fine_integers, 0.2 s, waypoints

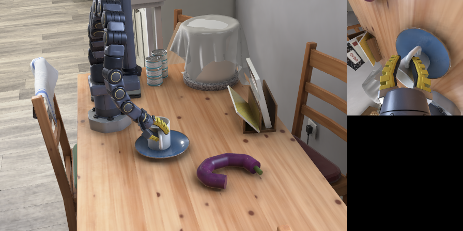R 291 138 90, -13 63 -77, -16 -78 -61, 20. Camera 1686 -117 913, -86 19 -47, 24 97 -5
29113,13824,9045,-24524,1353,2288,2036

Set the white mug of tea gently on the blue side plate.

29327,12907,10245,-24503,1361,2289,1800
